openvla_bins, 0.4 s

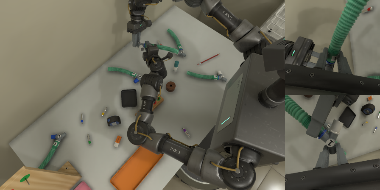R -34 -278 1081, -6 79 61, -56 48 -68, 19. L 25 -267 1075, -24 -72 65, -6 68 73, 26. Base. Camera 1076, -1 -41 -91

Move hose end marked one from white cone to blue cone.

128 128 128 128 128 128 0 125 128 128 112 127 128 0 128 128 128
